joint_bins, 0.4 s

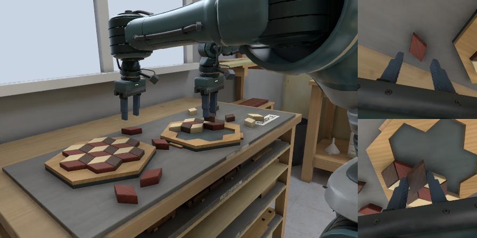R joints 89 16 -99 89 -91 81 59, 457 -17 89, 0 -1 -100, -26 97 -1, 35. L joints 84 19 -93 50 84 -79 -124, 635 186 83, 10 4 -99, -41 91 -1, 51. Torso joints 432. Base. Camera -160 575 314, 77 -58 -28, -61 -80 -2

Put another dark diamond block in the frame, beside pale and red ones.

125 122 127 122 127 127 140 0 128 128 128 128 128 128 128 118 128 128 128 128
